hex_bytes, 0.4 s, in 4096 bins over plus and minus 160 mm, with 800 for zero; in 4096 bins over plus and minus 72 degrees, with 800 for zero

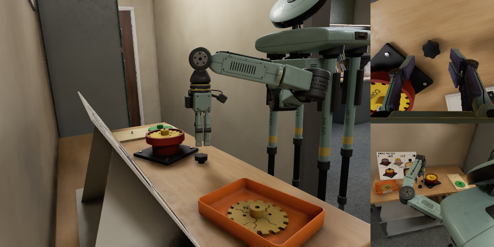R 37 232 789, -4 100 -2, 16 -2 -99, 62. Camera 317, -1 22 97, 100 5 0

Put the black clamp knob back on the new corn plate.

80B7FD8D980A8356DC7B1
